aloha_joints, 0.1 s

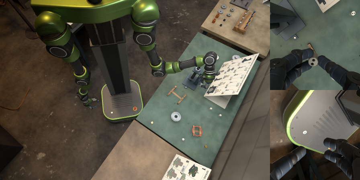R joints 101 -5 30 40 -41 95, 100 -253 465, -4 54 -84, -72 57 40, 29, tips 0 -24 145, 12 23 147, -12 23 146. L joints 73 12 115 39 -106 129, 270 621 975, 1 0 -100, 100 7 1, 6, tips 0 12 145, 12 -11 147, -12 -11 147. Torso joints 642. Base. Camera 694 78 2042, -40 5 -92, 16 99 -2
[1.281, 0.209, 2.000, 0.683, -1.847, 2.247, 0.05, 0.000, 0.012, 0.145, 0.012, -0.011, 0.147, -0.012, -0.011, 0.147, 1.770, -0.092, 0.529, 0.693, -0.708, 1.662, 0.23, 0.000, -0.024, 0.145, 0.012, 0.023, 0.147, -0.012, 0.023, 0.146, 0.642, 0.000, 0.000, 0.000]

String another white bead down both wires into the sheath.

[1.373, 0.220, 2.187, 0.508, -1.841, 2.618, 0.00, 0.000, 0.006, 0.143, 0.012, -0.005, 0.145, -0.012, -0.006, 0.145, 1.769, -0.092, 0.531, 0.693, -0.708, 1.662, 0.23, 0.000, -0.024, 0.145, 0.012, 0.023, 0.146, -0.012, 0.023, 0.146, 0.642, 0.000, 0.000, 0.000]
